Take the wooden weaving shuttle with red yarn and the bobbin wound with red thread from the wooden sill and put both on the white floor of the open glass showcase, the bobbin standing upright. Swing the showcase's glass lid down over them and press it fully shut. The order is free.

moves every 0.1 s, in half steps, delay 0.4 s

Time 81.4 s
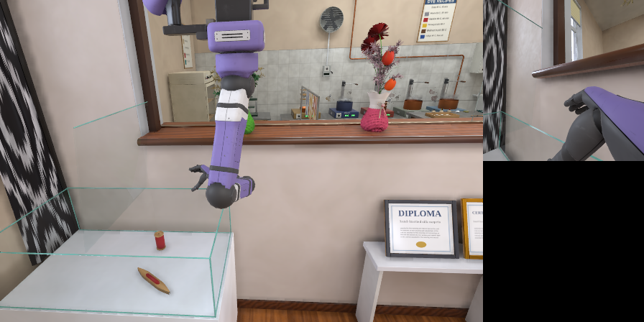C521 R443630537417553517481445582093t515490622i521603619m504604623r488606619l471602598e490600439

B435497499
B438498499
B443498500
B450498500
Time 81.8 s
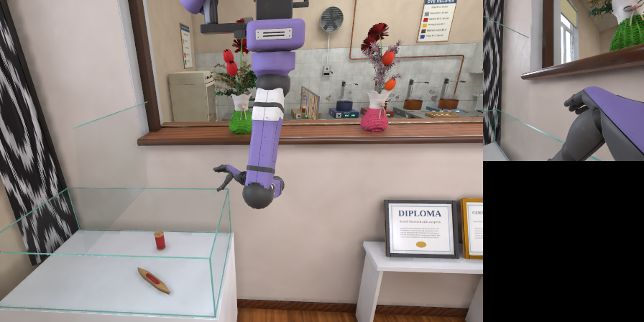C521 R473630534417553517481446582093t515490622i521603619m504604623r488606619l471602598e521600437

B457499500
B464499499
B472498499
B481499500
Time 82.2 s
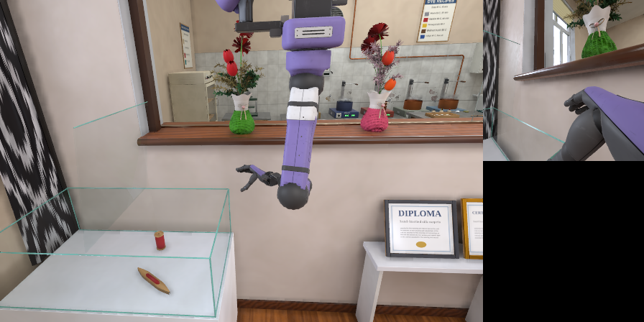C521 R500630533417553517482446582093t515490622i521603619m504604623r488606619l471602598e546600435

B490500500
hold
hold
hold
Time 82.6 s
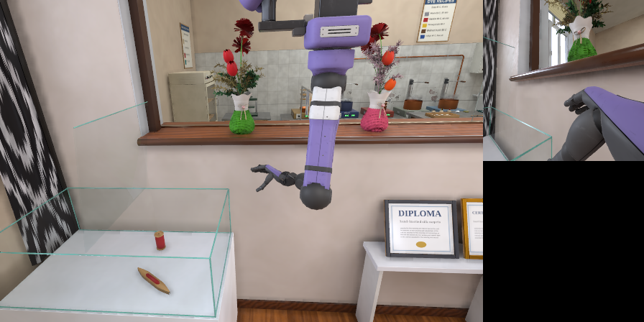C521 R515630532417553517482445582093t515490622i521603619m504605623r488606619l471602598e558600434

hold
hold
R490490500502496500500t500509500i500493503m500492500r500491500l501494503
R477476498506490497500t500512500i500489503m500489500r500487500l501491504
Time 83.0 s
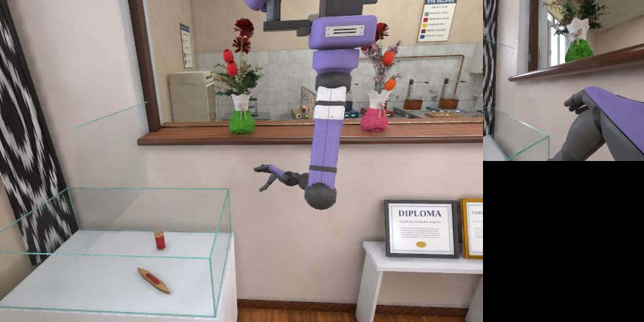C521 R516630532417553517482446582093t515490622i521603619m504604623r488606619l471602598e559600434

R461458497509482494500i500489503m500489500r500488500
R444446496511476494500t500510500i500489502m500490500r500488500l500495502
R434436494513474493500t500511500i500489501m500489500r500488500
R426430494515476493500t500510500i500493501m500489500r500489500l500498501
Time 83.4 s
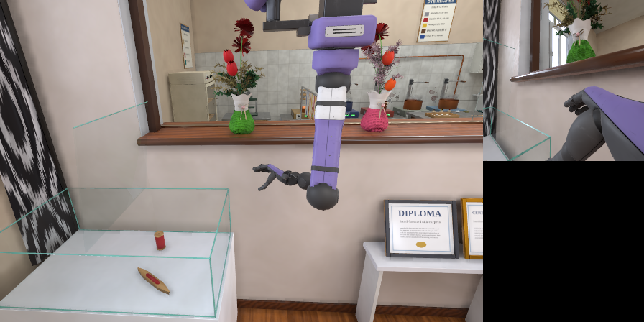C521 R513628531417554515478444580085t515497623i521597621m504598623r488598620l472597601e563600433

R419426493515478495500t500508499i500495500m500495499r500495500l500498501
R417426491515480495500t500505500i500497500m500495500r500497500l500497501
R415426490513482495500t500502500i500499500r500499500l500496502
R414428488514482497500t500499500i500498500m500498500l500496502
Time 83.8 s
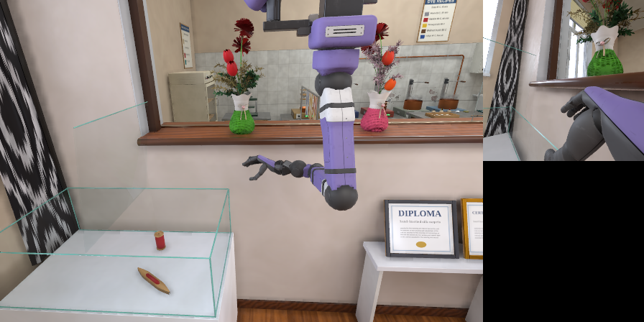C521 R500615530418557505461439569060t515510622i521584623m504585623r488583619l472592603e581604440

R414428488514484497500t500501500l500495502
R414430486514486497500t500500499i500501500m500499500l501494502
R413430484514488497500t500499500m501500500l501499500
R415432481514490497500t500501500i500501500m500499500l500498501
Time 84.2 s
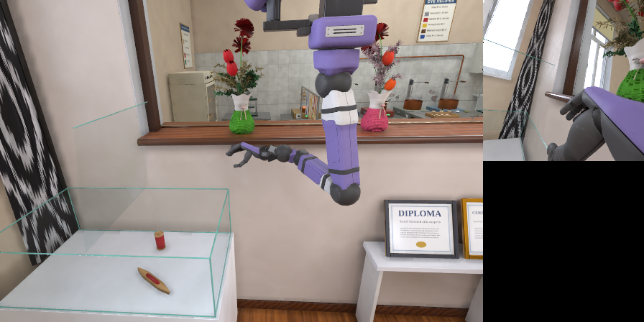C521 R482599527420560499450434556052t515514622i521582623m504580623r488581619l472588605e586609457

R415432479514490497500t501508499i500497500m500498499
R415432479512492498500t501515498i500493500m500496499
R415430479512492498500t500499500i500503500m500501500
R416430477512492498500i500501500
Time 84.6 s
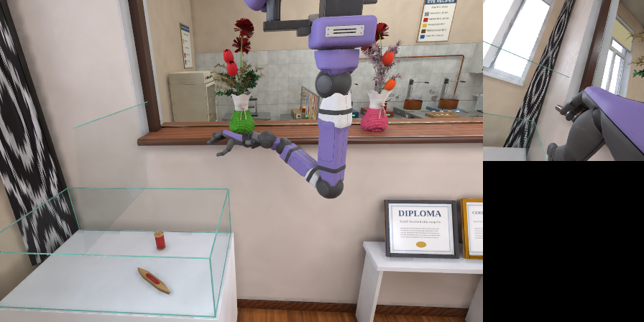C521 R463584524421562498444430544052t515514622i521582623m504580623r488581619l472584606e576612476

R417430479512494500500
R418430477512494500500
R418430475510494498500
R418430475510494498500
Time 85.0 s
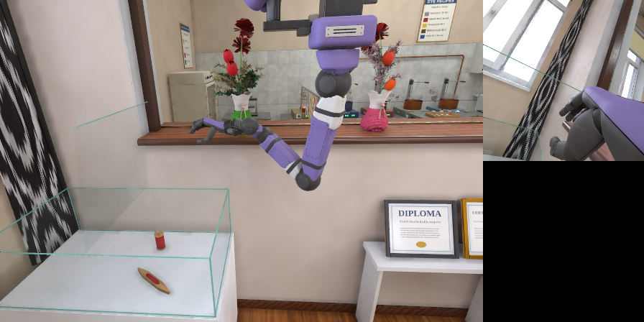C521 R444569519423564499440428534047t515518622i521581623m504579623r488581619l472582606e557609489

R418430475512494498500
R418430475511494496500
R414432476511494494500
R414434476511494492500
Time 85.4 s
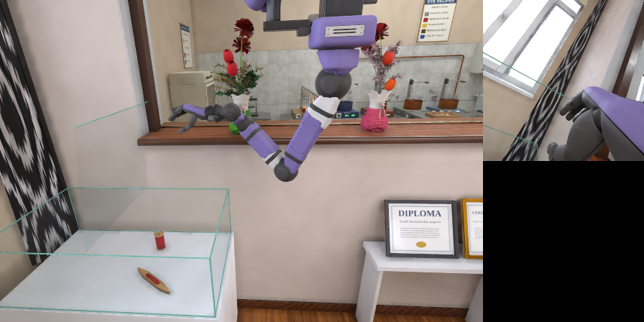C521 R426554514424565500437426525050t515515622i521580623m504580623r488581619l472582606e536601495

R412440476512492490500
R408446479512492490500
R410464485510494490500
R415486490506496491500
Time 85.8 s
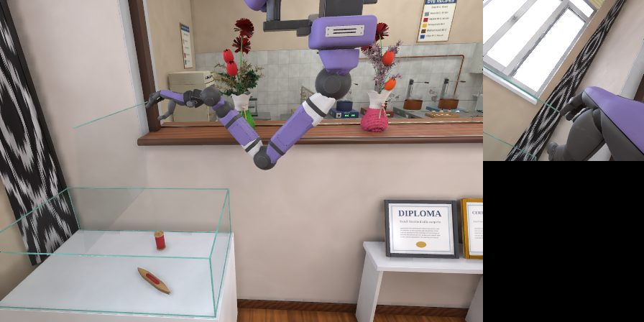C521 R408540508427568502433427515050t515515622i521580623m504580623r488581619l472582606e516587498

R434502496505498495500
R459508500
R482510503502500500500
R494506503
